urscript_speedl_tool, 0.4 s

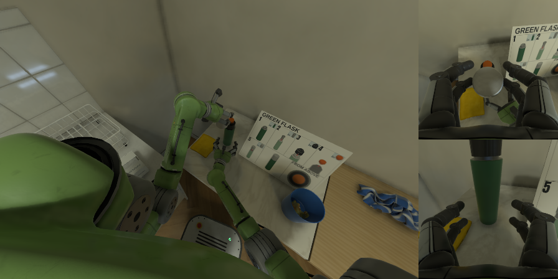R 102 693 458, 29 24 93, 96 0 -29, 84, tips 18 -50 147, 18 50 147, -18 50 146, -18 -50 146. L 70 466 475, 56 64 52, 68 0 -73, 51, tips 19 33 147, 18 -33 147, -18 -35 147, -18 35 147. Base. Camera 780, 0 82 57, 100 0 0

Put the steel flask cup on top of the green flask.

speedl(in_tool([0.000, 0.000, 0.000, 0.00, 0.00, 0.00]), a=5) # right
rq_move(85) # right
set_thumb([0.000, 0.000, 0.000]) # right
set_index([0.000, 0.000, 0.000]) # right
set_middle([0.000, 0.000, 0.000]) # right
set_ring([0.000, 0.000, 0.000]) # right
speedl(in_tool([0.088, -0.001, 0.119, 0.00, 0.00, 0.00]), a=5) # left
rq_move(151) # left
set_thumb([0.000, 0.000, 0.000]) # left
set_index([0.000, 0.000, 0.000]) # left
set_middle([0.000, 0.004, -0.003]) # left
set_ring([0.000, -0.003, 0.000]) # left
set_base([0.000, 0.000, 0.000])
